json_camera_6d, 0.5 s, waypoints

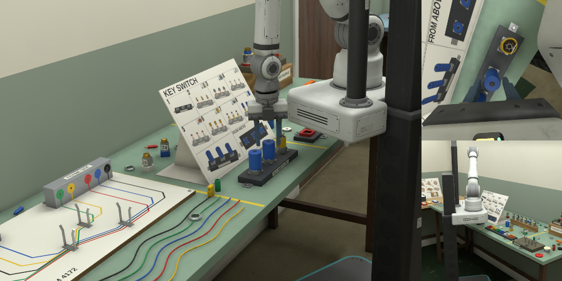R 168 1 1662, 6 93 35, 100 -5 -5, 48. Base. Camera 683, -6 -93 -35
{"arm": {"position": [0.168, 0.001, 1.662], "rotation": [0.033, -0.357, 0.934, 0.997, -0.048, -0.054], "gripper": 0.048}, "base": [0.000, 0.000, 0.000]}

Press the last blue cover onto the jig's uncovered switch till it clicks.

{"arm": {"position": [0.167, -0.024, 1.652], "rotation": [0.034, -0.358, 0.933, 0.997, -0.049, -0.055], "gripper": 0.048}, "base": [0.000, 0.000, 0.000]}
